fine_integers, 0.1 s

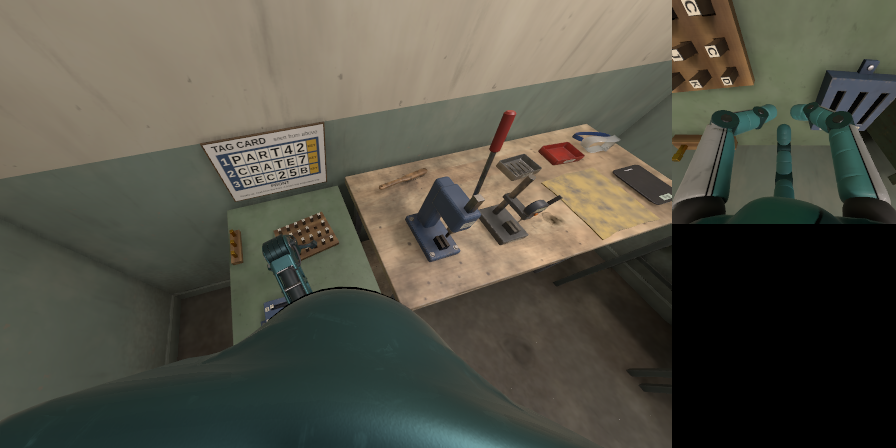R 367 222 94, -14 17 -98, -99 1 15, 20, tips 0 -19 152, 16 9 152, -16 9 152. Base. Camera 99 9 844, 53 7 -84, 12 -99 0
36684,22175,9419,-21680,22269,3436,1980,0,-1868,15196,1552,896,15194,-1558,900,15218,0,0,0

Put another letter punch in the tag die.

41544,21504,9538,-17291,25614,4719,2001,0,-1790,15196,1569,890,15191,-1525,923,15214,0,0,-1
